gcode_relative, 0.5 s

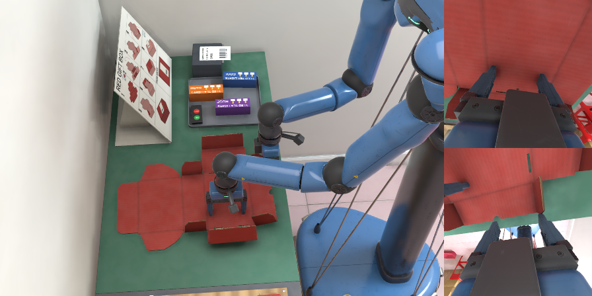R 380 -45 72, -1 6 -100, -1 -100 -6, 84. L 519 70 15, 0 0 -100, -100 0 0, 90. Base. Camera 549 1071 1529, -1 -64 -77, -100 5 -3

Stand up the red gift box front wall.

T1 G91 G1 X38.9 Y-1.3 Z9.7 A2.2 B-0.3 C1.4 S83.8
T2 G91 G1 X0.0 Y0.0 Z0.0 A0.0 B0.0 C0.0 S90.1
